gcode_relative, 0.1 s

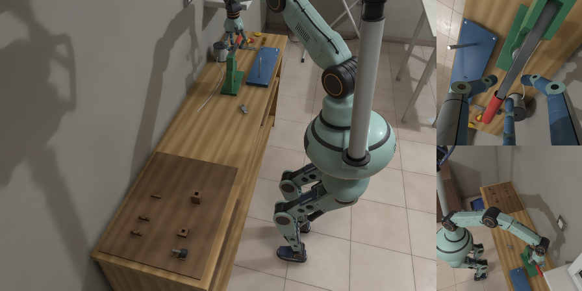R 472 -428 182, -3 -3 -100, 100 -3 -3, 47, tips 0 -32 147, 27 16 146, -27 16 146. Base. Camera 90 1091 1018, 21 -68 -70, -96 -28 -2

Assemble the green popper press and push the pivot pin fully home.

G91 G1 X0.3 Y0.9 Z9.0
